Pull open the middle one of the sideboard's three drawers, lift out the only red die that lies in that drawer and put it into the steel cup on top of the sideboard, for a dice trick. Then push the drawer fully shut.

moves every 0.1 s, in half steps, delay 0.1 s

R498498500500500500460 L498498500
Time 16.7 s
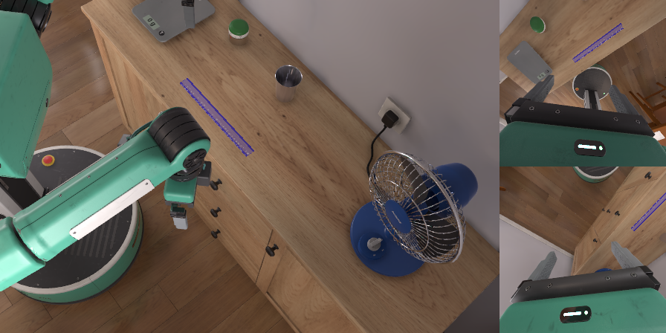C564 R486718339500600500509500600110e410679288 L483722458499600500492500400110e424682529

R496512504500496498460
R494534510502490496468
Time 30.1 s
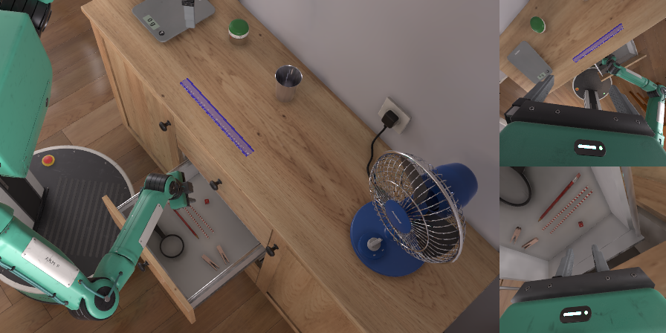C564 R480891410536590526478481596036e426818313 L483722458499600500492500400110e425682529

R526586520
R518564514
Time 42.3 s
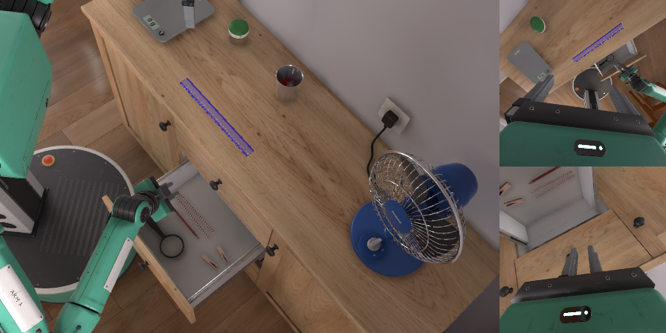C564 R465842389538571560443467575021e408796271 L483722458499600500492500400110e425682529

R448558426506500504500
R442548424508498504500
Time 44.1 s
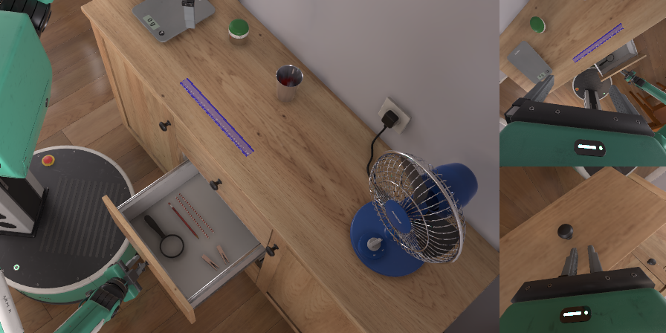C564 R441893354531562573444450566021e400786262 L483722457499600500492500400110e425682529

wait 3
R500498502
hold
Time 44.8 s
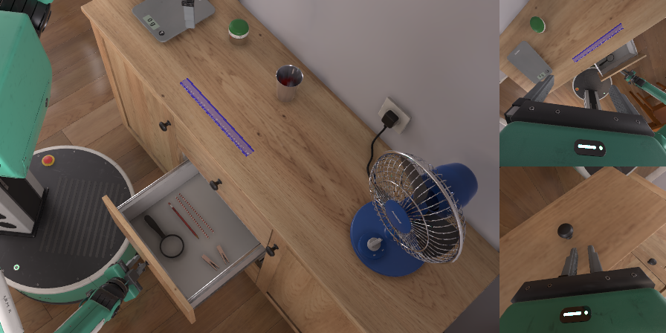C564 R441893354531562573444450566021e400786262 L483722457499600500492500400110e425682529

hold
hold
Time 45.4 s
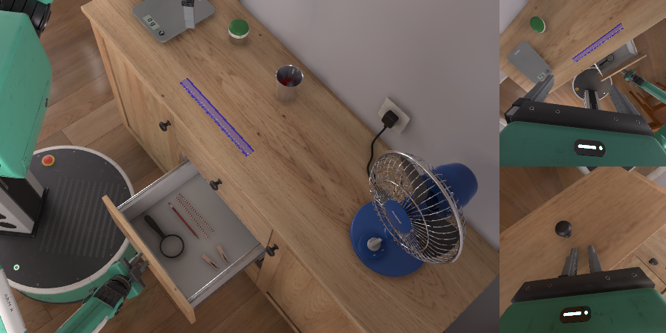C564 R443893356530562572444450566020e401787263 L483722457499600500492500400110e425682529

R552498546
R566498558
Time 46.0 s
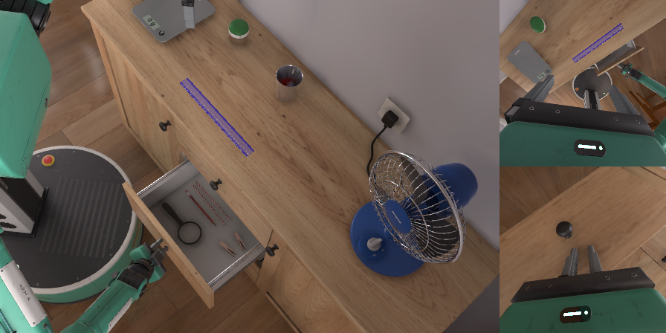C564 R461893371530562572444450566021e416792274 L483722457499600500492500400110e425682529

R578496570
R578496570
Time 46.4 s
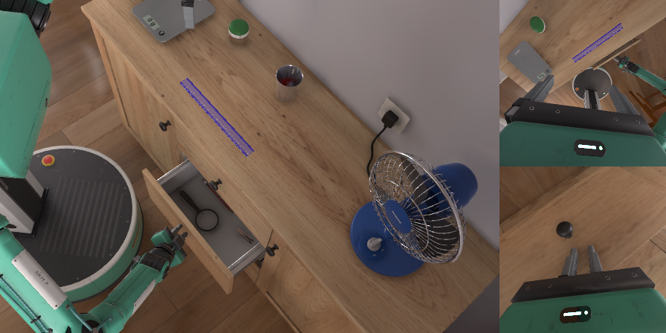C564 R477893385530562572444450566021e429793286 L483722457499600500492500400110e425682528

R578496570
R576496570
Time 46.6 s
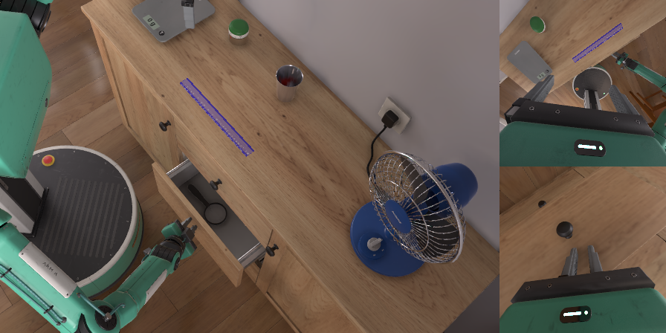C564 R483893390530562572445450566021e436792294 L483722457499600500492500400110e425682529

R570494564
R560494556
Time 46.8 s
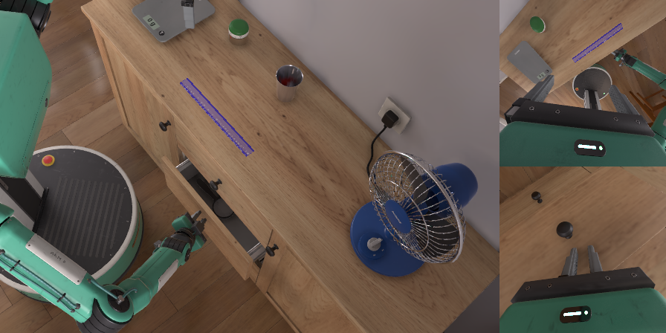C564 R490893396530562572444450566021e442790302 L483722457499600500492500400110e425682529

R548494546
R540494538
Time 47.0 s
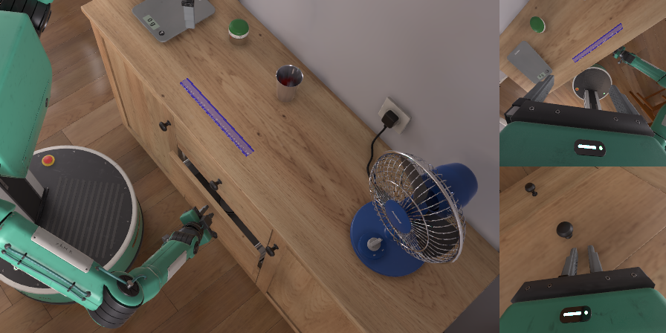C564 R495893400530562572444450566021e446789308 L483722457499600500492500400110e425682529

R532494532
R530494530
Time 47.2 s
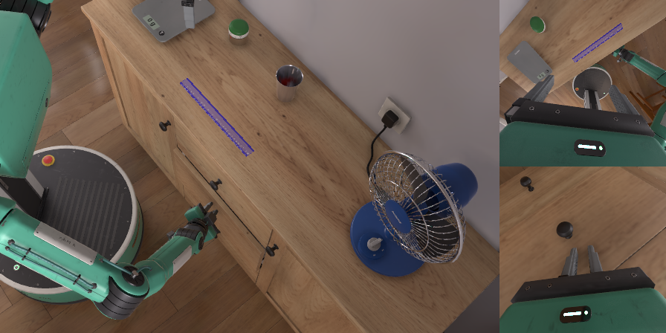C564 R497893402530562572444450566021e448788311 L483722457499600500492500400110e425682529

R528494528
R526494526
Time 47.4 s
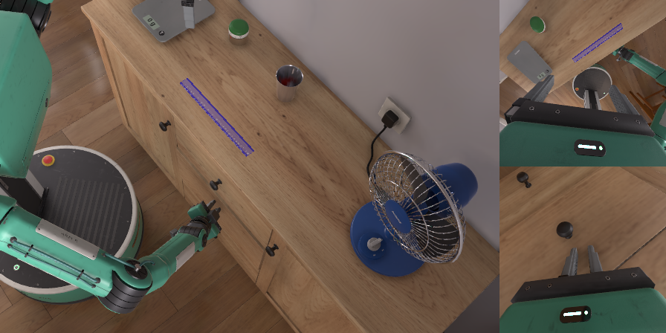C564 R499893404530562572444450566021e449788314 L483722457499600500492500400110e425682529

R518494520
R500502500500500500500
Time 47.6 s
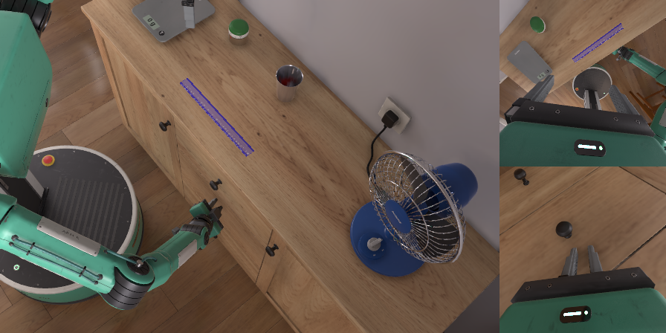C564 R499893404530562572445450566021e450787315 L483722457499600500492500400110e425682529

hold
hold
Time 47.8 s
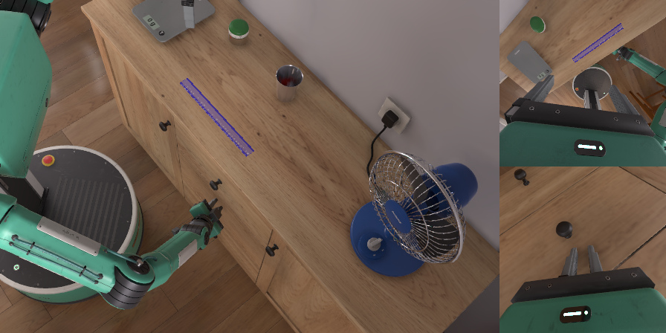C564 R499893404530563572445450566021e450787315 L483722458499600500492500400110e425682529

hold
hold
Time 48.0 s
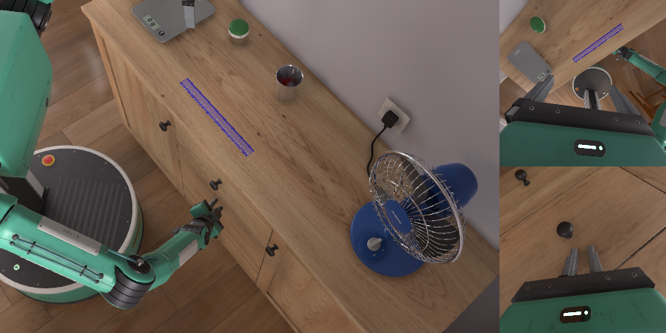C564 R499893404530562572445450566021e450787315 L483722458499600500492500400110e425682529

R486498492
R470496478
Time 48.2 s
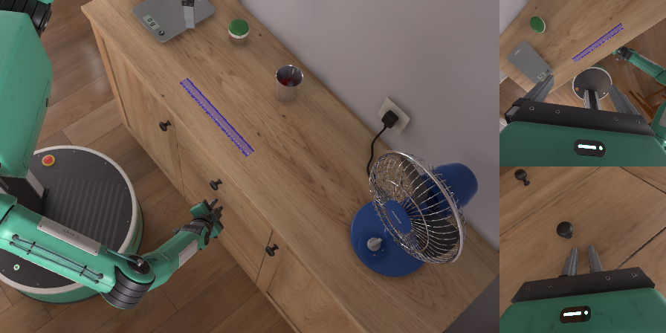C564 R499893403530562572445450566021e449787314 L483722458499600500492500400110e425682529

R452492460
R442484452500500498540
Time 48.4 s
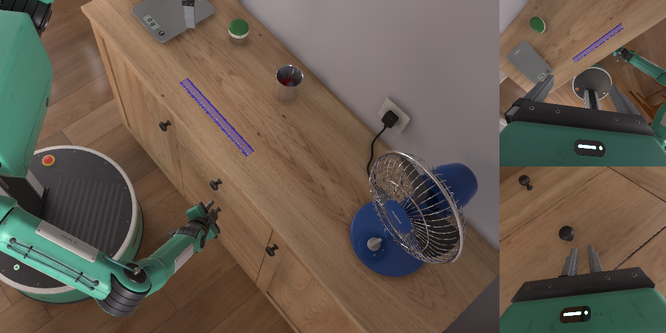C564 R494892399530563572445450566021e446788307 L483722458499600500492500400110e425682529

R436476446500500500540
R434470446500500500540
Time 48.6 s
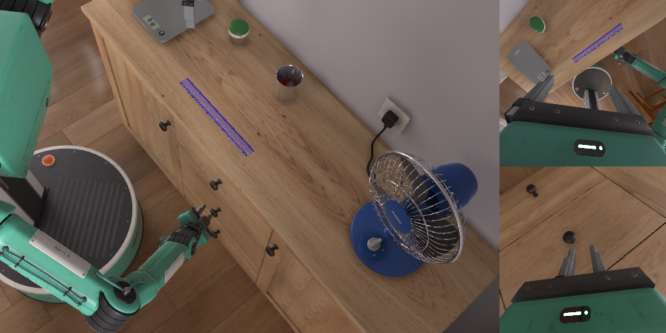C564 R487890393530563572445450567050e439790297 L483722457499600500492500400110e425682529

R440468450502500500530
R446470458
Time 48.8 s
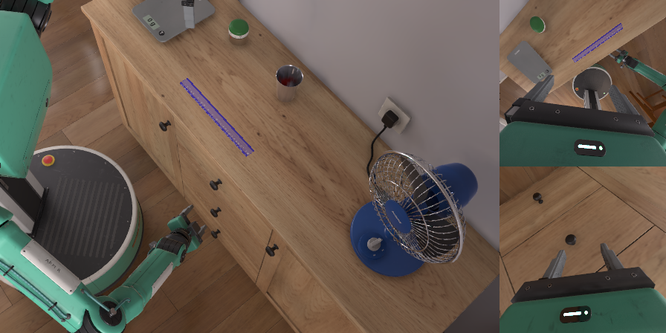C564 R481887388530563572445450567080e432790287 L483722457499600500492500400110e425682529

R460474470
R474482482
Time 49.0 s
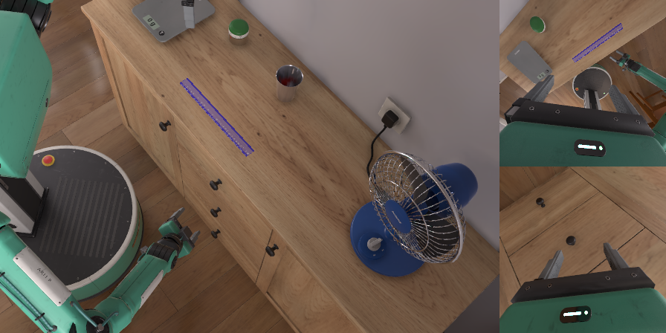C564 R476884384530562572445450567080e428789282 L483722457499600500492500400110e425682529

R486492492
hold
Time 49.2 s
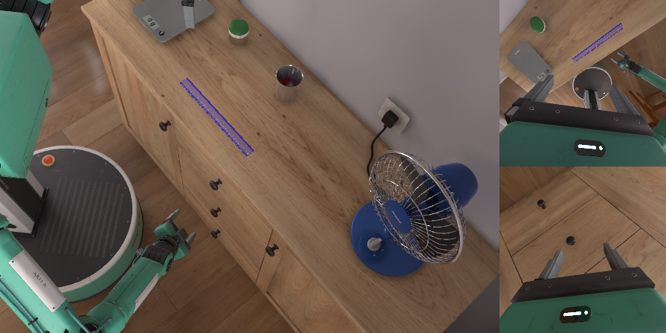C564 R475883383530562572445450566080e426788280 L483722457499600500492500400110e425682529

hold
hold
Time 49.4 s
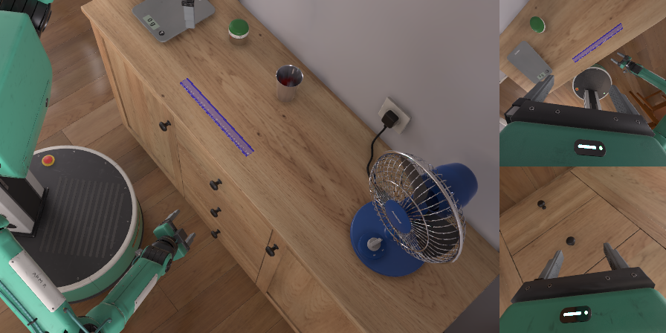C564 R475883383530562572445450566080e426788280 L483722457499600500492500400110e425682529

hold
hold
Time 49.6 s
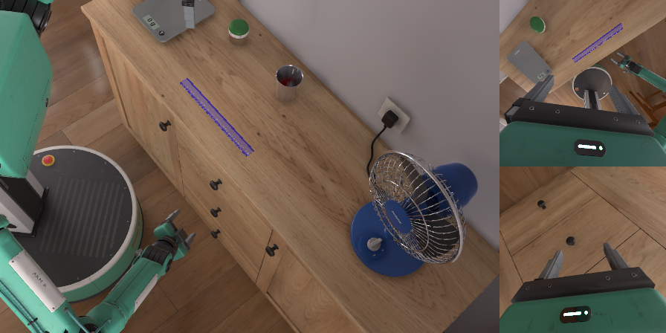C564 R475883383530562572445450566080e427788280 L483722457499600500492500400110e425682529

hold
hold
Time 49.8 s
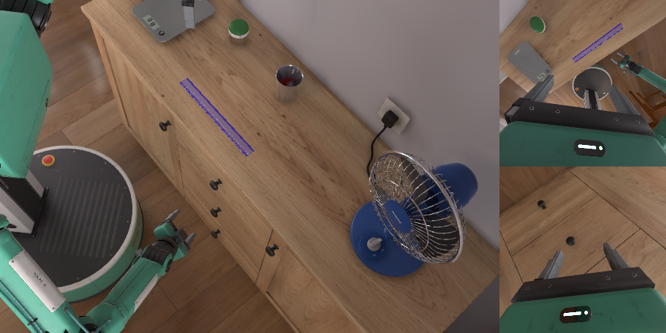C564 R475883383530562572445450566080e427788280 L483722457499600500492500400110e425682529

hold
hold
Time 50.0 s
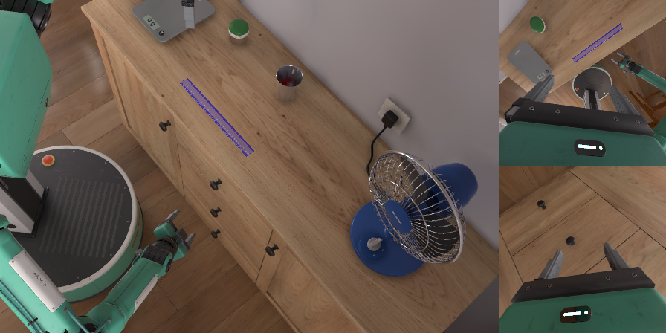C564 R475883383530562572445450566080e427788280 L483722457499600500492500400110e425682529

hold
hold
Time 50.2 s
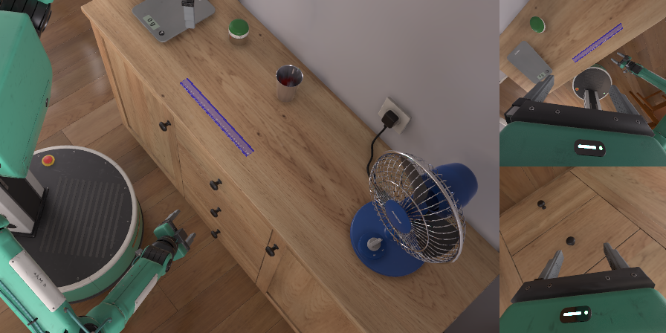C564 R475883383530562572445450566080e427788280 L483722457499600500492500400110e425682529

done
